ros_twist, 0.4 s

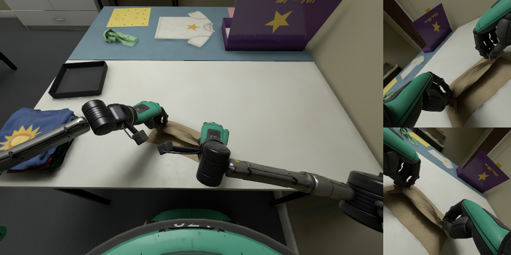R 360 -44 830, 15 1 -99, 97 -21 14, 0, tips 16 50 121, 21 61 126, 4 58 124, -13 56 122, -28 58 109. L 429 111 825, 8 -13 -99, -80 58 -14, 0, tips 17 -54 118, 21 -61 124, 5 -40 121, -13 -49 122, -27 -51 110. Base. Head 0 51. Camera 121 0 1298, 54 0 -84, 0 -100 0

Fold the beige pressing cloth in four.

right_twist: {linear: {x: 0.001, y: 0.000, z: -0.006}, angular: {x: 0.02, y: 0.05, z: -0.01}}
right_gripper: {position: 0.000}
right_thumb: {thumb_x: 0.000, thumb_y: 0.000, thumb_z: 0.000}
right_index: {index_x: 0.000, index_y: 0.000, index_z: 0.000}
right_middle: {middle_x: 0.000, middle_y: 0.000, middle_z: 0.000}
right_ring: {ring_x: 0.000, ring_y: 0.000, ring_z: 0.000}
right_little: {little_x: 0.000, little_y: 0.000, little_z: 0.000}
left_twist: {linear: {x: 0.000, y: -0.001, z: -0.003}, angular: {x: 0.02, y: 0.03, z: 0.00}}
left_gripper: {position: 0.000}
left_thumb: {thumb_x: 0.000, thumb_y: 0.000, thumb_z: 0.000}
left_index: {index_x: 0.000, index_y: 0.000, index_z: 0.000}
left_middle: {middle_x: 0.000, middle_y: 0.000, middle_z: 0.000}
left_ring: {ring_x: 0.000, ring_y: 0.000, ring_z: 0.000}
left_little: {little_x: 0.000, little_y: 0.000, little_z: 0.000}
cmd_vel: {linear: {x: 0.000, y: 0.000}, angular: {z: 0.000}}
head: {pan: 0.00, tilt: 0.00}
